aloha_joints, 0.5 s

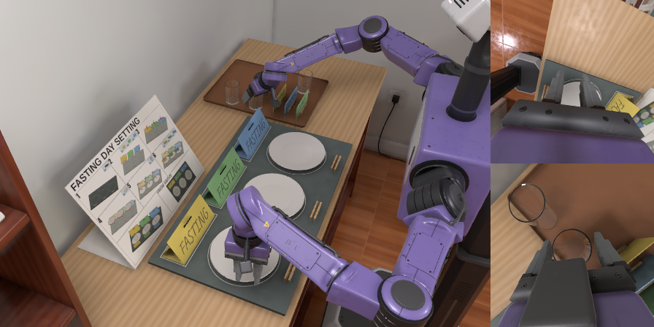R joints 101 39 53 72 52 64 -114, 693 -367 54, 46 -34 -82, -59 -81 1, 82. L joints 132 85 53 110 -48 -121 -19, 427 448 164, -4 10 -99, 99 11 -3, 32. Torso joints 714. Base. Camera 228 1014 1094, 25 -68 -69, -94 -34 0
[2.306, 1.487, 0.921, 1.914, -0.838, -2.117, -0.334, 0.34, 1.760, 0.675, 0.931, 1.262, 0.912, 1.115, -1.994, 0.87, 0.714, 0.000, 0.000, 0.000]

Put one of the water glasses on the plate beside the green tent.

[2.306, 1.487, 0.921, 1.914, -0.837, -2.117, -0.334, 0.34, 1.734, 0.661, 0.936, 1.223, 0.920, 1.089, -1.997, 0.87, 0.714, 0.000, 0.000, 0.000]
